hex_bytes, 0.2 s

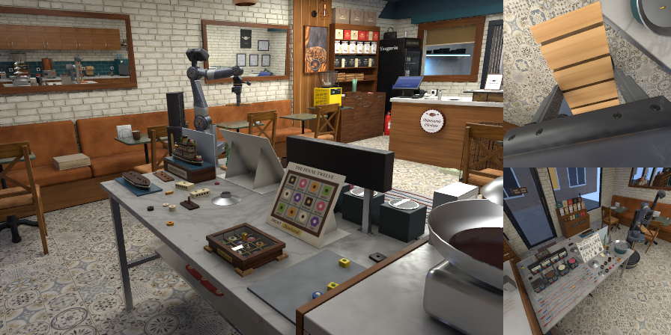R -99 215 2586, 0 100 0, -6 0 -100, 80. Base. Camera 561, -1 26 97, 100 3 0

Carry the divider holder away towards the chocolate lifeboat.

7F38037FC8008008005DC9719A37CD
